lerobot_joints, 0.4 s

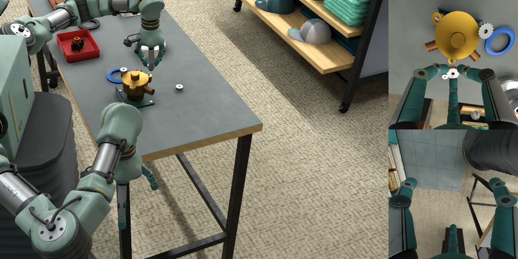R joints 91 52 -71 126 -127 134 116, 386 -235 190, 0 0 -100, 0 100 0, 142, tips 0 -82 147, 71 41 147, -71 41 147. L joints 60 69 -44 105 -151 141 132, 427 444 129, 1 1 -100, -91 41 0, 20, tips 0 17 146, 16 -9 146, -16 -9 146. Torso joints 329. Base. Camera 478 -1132 1162, 6 76 -64, 100 -3 5
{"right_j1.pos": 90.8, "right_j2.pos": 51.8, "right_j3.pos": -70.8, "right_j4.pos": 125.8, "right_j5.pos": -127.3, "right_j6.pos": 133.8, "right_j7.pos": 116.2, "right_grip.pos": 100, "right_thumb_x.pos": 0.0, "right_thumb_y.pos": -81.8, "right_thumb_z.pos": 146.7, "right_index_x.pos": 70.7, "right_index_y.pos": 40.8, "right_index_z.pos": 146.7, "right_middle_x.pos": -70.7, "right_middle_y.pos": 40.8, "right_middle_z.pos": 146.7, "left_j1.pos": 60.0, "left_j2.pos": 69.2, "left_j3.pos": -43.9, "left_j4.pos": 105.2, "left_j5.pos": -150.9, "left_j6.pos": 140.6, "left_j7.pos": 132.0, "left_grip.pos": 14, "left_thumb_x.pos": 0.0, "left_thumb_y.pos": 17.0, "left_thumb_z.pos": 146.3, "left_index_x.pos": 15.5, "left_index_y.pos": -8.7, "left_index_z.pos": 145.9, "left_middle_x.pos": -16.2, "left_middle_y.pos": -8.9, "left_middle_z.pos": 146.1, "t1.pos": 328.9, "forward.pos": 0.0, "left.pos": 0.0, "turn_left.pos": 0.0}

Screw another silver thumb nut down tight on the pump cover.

{"right_j1.pos": 90.8, "right_j2.pos": 51.9, "right_j3.pos": -70.8, "right_j4.pos": 125.8, "right_j5.pos": -127.3, "right_j6.pos": 133.8, "right_j7.pos": 116.2, "right_grip.pos": 100, "right_thumb_x.pos": 0.0, "right_thumb_y.pos": -81.8, "right_thumb_z.pos": 146.7, "right_index_x.pos": 70.7, "right_index_y.pos": 40.8, "right_index_z.pos": 146.7, "right_middle_x.pos": -70.7, "right_middle_y.pos": 40.8, "right_middle_z.pos": 146.8, "left_j1.pos": 58.9, "left_j2.pos": 69.8, "left_j3.pos": -44.7, "left_j4.pos": 107.5, "left_j5.pos": -148.5, "left_j6.pos": 138.0, "left_j7.pos": 150.3, "left_grip.pos": 3, "left_thumb_x.pos": 0.0, "left_thumb_y.pos": 8.5, "left_thumb_z.pos": 142.8, "left_index_x.pos": 6.5, "left_index_y.pos": -2.7, "left_index_z.pos": 141.9, "left_middle_x.pos": -5.7, "left_middle_y.pos": -2.9, "left_middle_z.pos": 141.1, "t1.pos": 329.2, "forward.pos": 0.0, "left.pos": 0.0, "turn_left.pos": 0.0}
